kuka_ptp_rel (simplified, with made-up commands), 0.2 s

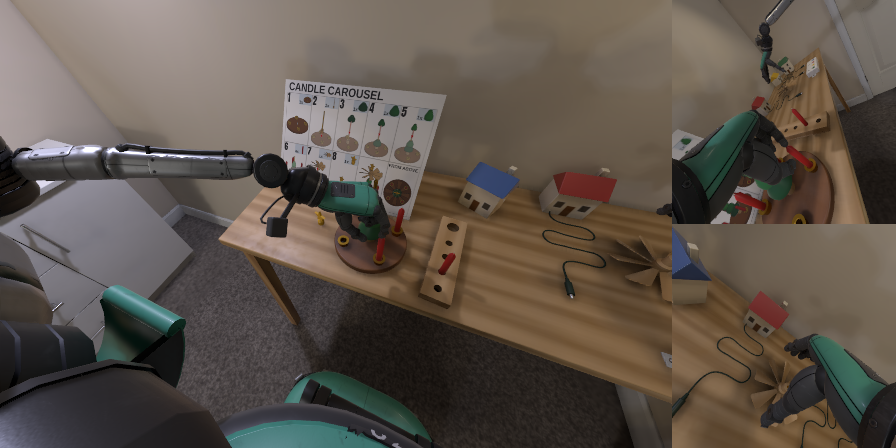R joints 101 75 -95 91 78 -52 20, 583 -418 133, 0 -1 -100, 100 0 0, 96, tips 15 -12 123, 21 106 124, 4 107 125, -13 107 122, -28 104 102. L joints 110 74 -117 129 114 -23 -37, 403 89 119, 12 -32 -94, -32 88 -34, 11, tips 15 -28 124, 15 -66 125, 6 -43 74, -10 -40 66, -21 -39 59. Torso joints 227. Base. Head 23 42. Camera 138 33 473, 58 29 -76, 38 -92 -6

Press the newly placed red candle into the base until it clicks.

R: PTP_REL {A1 0.09, A2 0.08, A3 0.02, A4 0.30, A5 -0.21, A6 -0.14, A7 0.26}
L: PTP_REL {A1 -1.18, A2 0.13, A3 -0.05, A4 -0.24, A5 0.27, A6 0.70, A7 -1.39}
L: GRIP(10.6)
